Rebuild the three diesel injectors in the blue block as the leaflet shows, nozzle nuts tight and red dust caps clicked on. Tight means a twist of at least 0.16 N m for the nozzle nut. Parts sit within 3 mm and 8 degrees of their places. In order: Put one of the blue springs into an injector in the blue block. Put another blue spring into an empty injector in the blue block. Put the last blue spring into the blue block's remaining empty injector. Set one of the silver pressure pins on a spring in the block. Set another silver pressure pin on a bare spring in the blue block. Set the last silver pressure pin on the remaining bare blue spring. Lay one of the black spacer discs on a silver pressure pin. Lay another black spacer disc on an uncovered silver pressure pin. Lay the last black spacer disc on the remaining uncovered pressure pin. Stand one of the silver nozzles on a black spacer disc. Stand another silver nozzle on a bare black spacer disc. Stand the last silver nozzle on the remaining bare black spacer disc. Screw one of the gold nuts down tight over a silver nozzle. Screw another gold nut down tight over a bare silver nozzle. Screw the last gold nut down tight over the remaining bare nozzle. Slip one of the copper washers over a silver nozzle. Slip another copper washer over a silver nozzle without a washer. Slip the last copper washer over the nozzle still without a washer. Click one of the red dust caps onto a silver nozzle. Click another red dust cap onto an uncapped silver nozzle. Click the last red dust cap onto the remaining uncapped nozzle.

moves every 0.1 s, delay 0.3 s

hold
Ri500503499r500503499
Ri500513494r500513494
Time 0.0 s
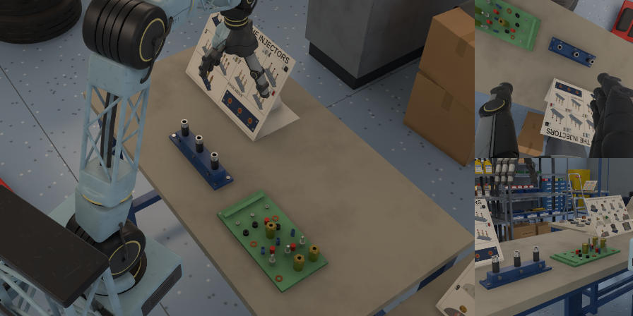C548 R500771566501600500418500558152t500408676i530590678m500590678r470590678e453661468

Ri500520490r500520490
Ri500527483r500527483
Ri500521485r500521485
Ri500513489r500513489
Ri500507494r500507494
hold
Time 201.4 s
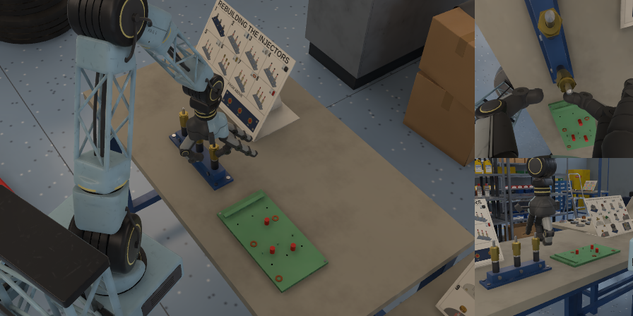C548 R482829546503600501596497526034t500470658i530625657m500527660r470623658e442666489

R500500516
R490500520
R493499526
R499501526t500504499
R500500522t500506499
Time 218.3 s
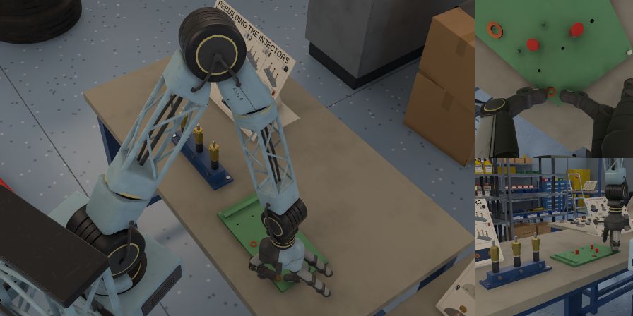C548 R531855461502600500599498483019t500477658i530624657m500520660r470624657e490679482

hold
R500492500t500501501
R500483500500499500500
R499475501500496500500t500501500
R499473500500493500500
R499477500
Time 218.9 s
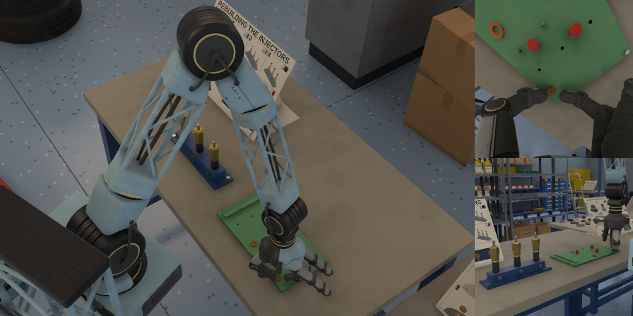C548 R531853461502600500599498483019t500477658i530625657m500520660r470624657e489679482

R498483500499498500500
R498490501
R499495501
hold
R500499500
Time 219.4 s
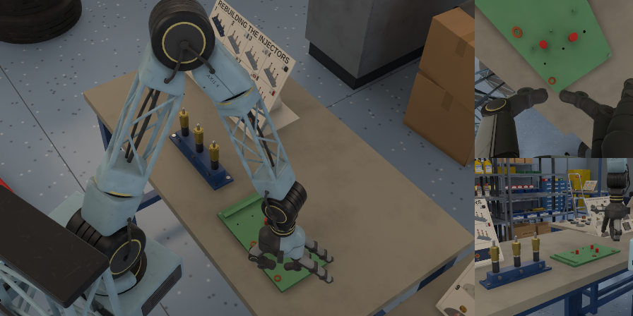C548 R530841461502600500599498490019t500477658i530625657m500520660r470624657e476672481

hold
hold
hold
R500512500
R499524500
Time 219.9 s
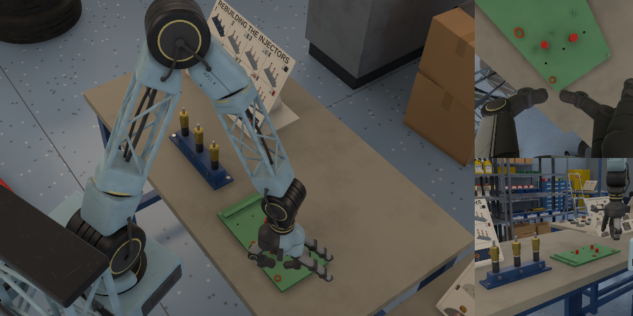C548 R530840461502600499599498490019t500477658i530625657m500520660r470624657e474671481

R500529499
R500526499501500500500e528513498
R499519500e522510497
R500513500e515507495
R500507500e508503495
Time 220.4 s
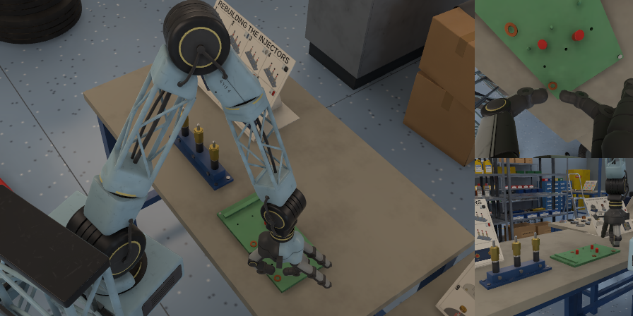C548 R530850461502600499599498490019t500477658i530625657m500520660r470624657e482675482

R500504500e504502497
Re502500498
hold
hold
hold
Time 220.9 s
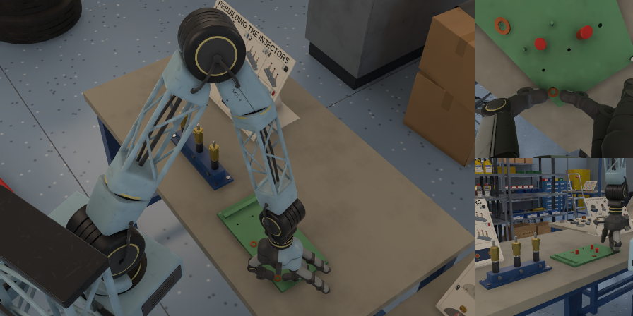C548 R530855461502600500599498490019t500477658i530625657m500520660r470624657e490679481

hold
Rt500504500m500496500
Rt500505500m500495500
Rt500505500m500495500
Rt500504500m500495500
Rt500499499m500499499
Rt500501498i500498502m500496497r500498502
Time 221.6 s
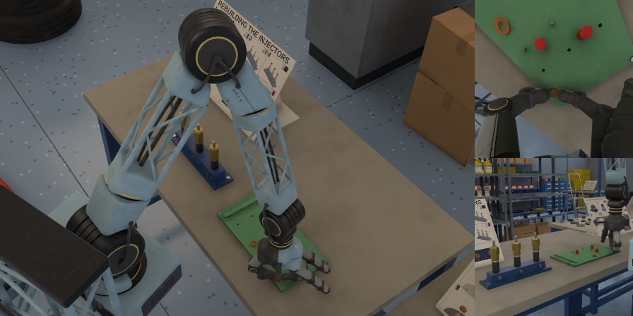C548 R530855461502600500599498490012t500481658i530625657m500516660r470624657e490679480

Rt500502497i500493506m500494496r500495505
Rm500495498r500493506
Rt500504498i500492506r500492506
Ri500492506m500495498r500492506
Ri500492506r500492506
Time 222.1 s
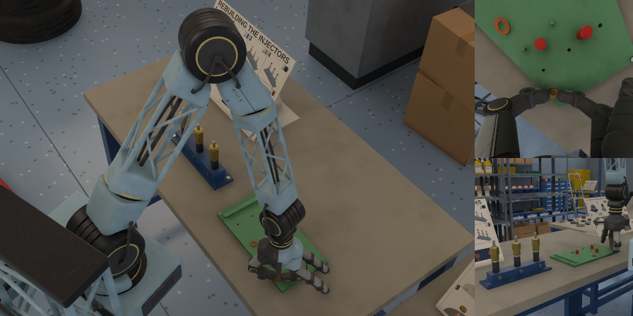C548 R530855461502600500599498490011t500481658i530622659m500515660r470623658e490679480

Ri500492505r500492505
Ri500493504r500492505
R499492500i500494504m500493496r500492505
R499479501t500504498i500492504r500492505
R496466508m500492496r500492504e461480501
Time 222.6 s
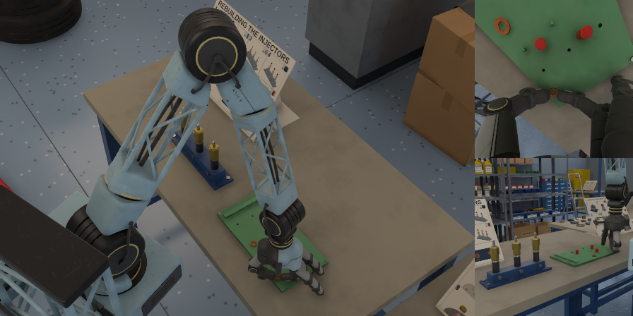C548 R530855461502600500599498490011t500481658i530608669m500515660r470609669e490679480

R490459518i500495502e450474491
R484459529t500505498i500495502r500496502e447472482
R478466539499499501500r500497501e453476479
R474475548e462482480
R473483552e472488482
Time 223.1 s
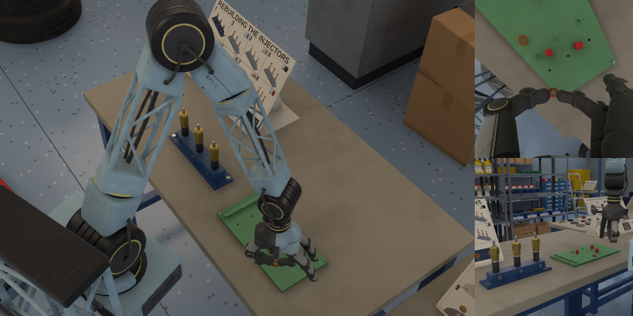C548 R527841466502600500599498490011t500481658i530599674m500515660r470598675e475671479

R472486553500499500500e479491486
R471487553e480493493
R471487553
R471487553501499501500
R472487553501498501500
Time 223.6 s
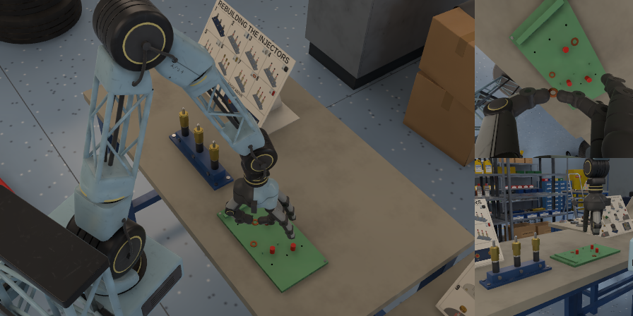C548 R513829492503600499600497491010t500481658i530595676m500515660r470595676e456662470

R472487552
R471487553
R471487553500499500500
R472487552
R472487553501499501500
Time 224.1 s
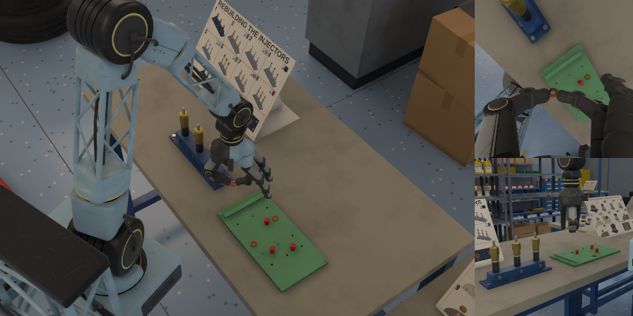C548 R499823517503600500600497493010t500481658i530595676m500515660r470595676e446661472

R472488553501499501500
R472488552
R471488552501499500500
R471487552
R471487553501499501500
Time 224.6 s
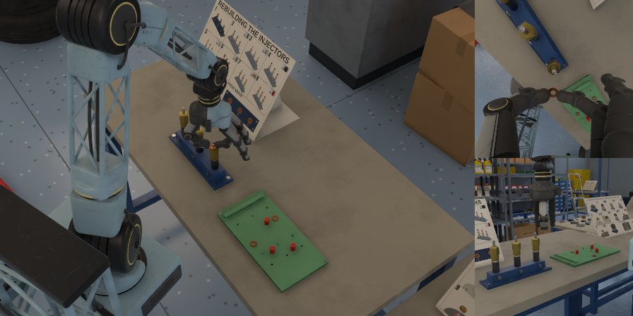C548 R483816547503600499600497495010t500481658i530595676m500515660r470595676e440662479

R472488553500499501500
R473493550500499500500
R474502546501499500500
R480511537
R490519522
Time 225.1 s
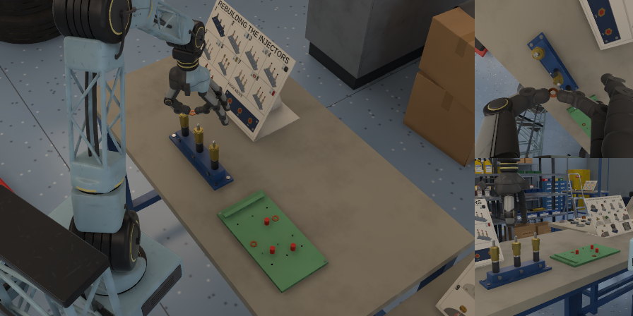C548 R467809575503600499600497496010t500481658i530595676m500515660r470595676e435666490

R496519508
R499514501
R500506499
R501503499
hold
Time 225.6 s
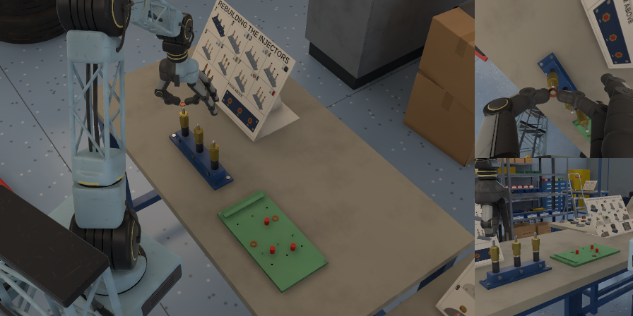C548 R460815588503600500600497497010t500481658i530595676m500515660r470595676e432673503

hold
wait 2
R500501500500500501500
R501503500499500502500
R501505499499500503500
R501506499
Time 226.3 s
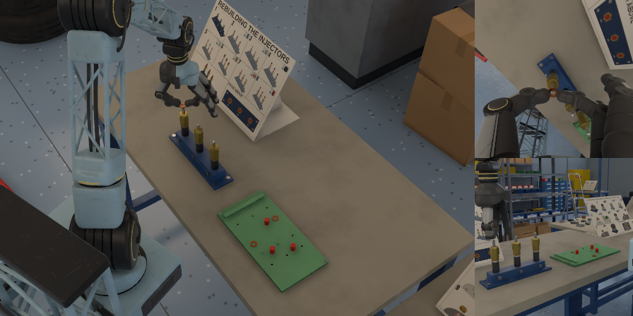C548 R460817588502600500600498497010t500481658i530595676m500515660r470595676e433673504

R501506499
R500505500
R500505500
R500506500
R500506500
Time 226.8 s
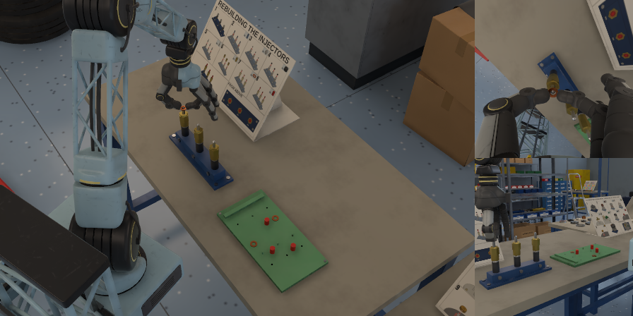C548 R460820588499600499600501497010t500481658i530595676m500515660r470595676e434674506

R500506500
R500506500
R500506499
R500505500
R500505500
